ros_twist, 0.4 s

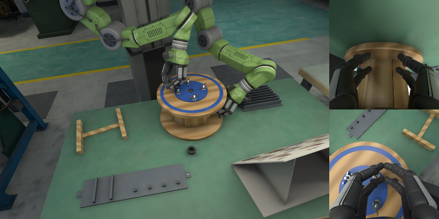R 307 -70 199, 21 -37 -90, -88 -48 -1, 0, tips 19 -7 146, 18 6 146, -18 6 145, -18 -7 146. L 386 116 44, -27 -63 -72, 92 -39 -1, 60, tips 18 38 146, 18 -38 147, -18 -38 147, -18 38 147. Base. Camera 887 -326 660, -68 25 -68, 42 90 -9

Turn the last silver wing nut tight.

right_twist: {linear: {x: 0.068, y: 0.063, z: 0.001}, angular: {x: 0.00, y: 0.00, z: 0.00}}
right_gripper: {position: 0.000}
right_thumb: {thumb_x: 0.000, thumb_y: 0.000, thumb_z: 0.000}
right_index: {index_x: 0.000, index_y: 0.000, index_z: 0.000}
right_middle: {middle_x: 0.000, middle_y: 0.000, middle_z: 0.000}
right_ring: {ring_x: 0.000, ring_y: 0.000, ring_z: 0.000}
left_twist: {linear: {x: -0.001, y: 0.001, z: 0.000}, angular: {x: 0.00, y: 0.00, z: 0.00}}
left_gripper: {position: 0.060}
left_thumb: {thumb_x: 0.000, thumb_y: 0.000, thumb_z: 0.000}
left_index: {index_x: 0.000, index_y: 0.000, index_z: 0.000}
left_middle: {middle_x: 0.000, middle_y: 0.000, middle_z: 0.000}
left_ring: {ring_x: 0.000, ring_y: 0.000, ring_z: 0.000}
cmd_vel: {linear: {x: 0.000, y: 0.000}, angular: {z: 0.000}}
